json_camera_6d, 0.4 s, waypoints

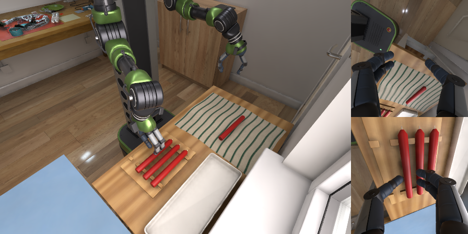R -79 107 678, 23 81 54, 72 23 -65, 28, tips 0 -23 145, 12 22 146, -12 22 146. L 271 -233 941, -2 69 72, 96 22 -19, 66, tips 0 42 145, 12 -40 146, -12 -40 146. Base. Camera 626, 2 -69 -72
{"right": {"position": [-0.079, 0.107, 0.678], "rotation": [0.656, -0.535, 0.532, 0.720, 0.234, -0.653], "gripper": 0.028, "thumb": [0.000, -0.023, 0.145], "index": [0.012, 0.022, 0.146], "middle": [-0.012, 0.022, 0.146]}, "left": {"position": [0.271, -0.233, 0.941], "rotation": [0.292, -0.689, 0.663, 0.956, 0.223, -0.190], "gripper": 0.066, "thumb": [0.000, 0.042, 0.145], "index": [0.012, -0.040, 0.146], "middle": [-0.012, -0.040, 0.146]}, "base": [0.000, 0.000, 0.000]}

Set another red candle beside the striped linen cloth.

{"right": {"position": [-0.078, 0.130, 0.701], "rotation": [0.655, -0.535, 0.533, 0.738, 0.303, -0.603], "gripper": 0.020, "thumb": [0.000, -0.018, 0.145], "index": [0.012, 0.017, 0.146], "middle": [-0.012, 0.018, 0.146]}, "left": {"position": [0.272, -0.233, 0.941], "rotation": [0.292, -0.690, 0.662, 0.956, 0.224, -0.188], "gripper": 0.066, "thumb": [0.000, 0.043, 0.145], "index": [0.012, -0.041, 0.146], "middle": [-0.012, -0.041, 0.146]}, "base": [-0.001, -0.001, 0.000]}
